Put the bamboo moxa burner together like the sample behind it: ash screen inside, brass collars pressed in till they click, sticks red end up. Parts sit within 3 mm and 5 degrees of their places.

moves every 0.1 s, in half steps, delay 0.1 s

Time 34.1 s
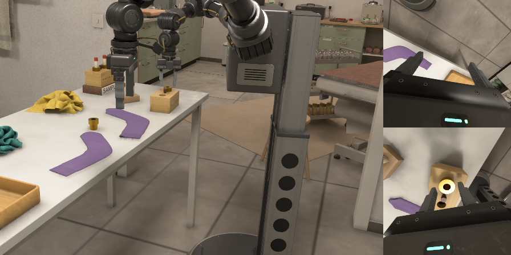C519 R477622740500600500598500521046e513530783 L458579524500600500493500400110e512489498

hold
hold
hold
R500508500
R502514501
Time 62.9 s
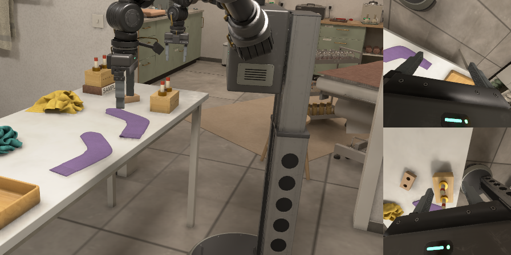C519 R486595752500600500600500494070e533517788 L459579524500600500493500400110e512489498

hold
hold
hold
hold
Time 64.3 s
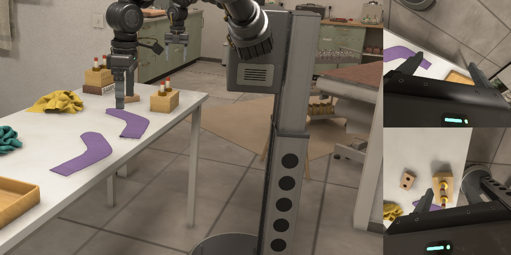C519 R486595752500600500600500494070e533516788 L458579523500600500493500400110e512489498

done
